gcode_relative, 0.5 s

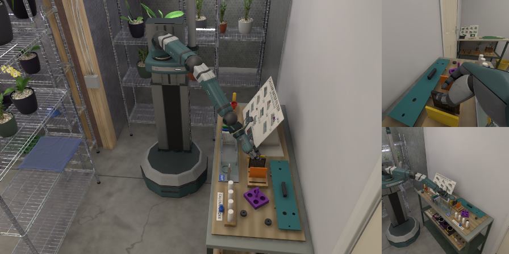R 667 577 119, 2 69 -72, 100 -2 2, 8, tips 15 30 125, 16 63 125, 6 44 74. Base. Camera 1818 385 1236, -77 -10 -63, -10 99 -3

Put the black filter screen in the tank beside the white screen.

G91 G1 X-0.5 Y0.2 Z-14.5 A0.0 B0.0 C0.0 S7.4
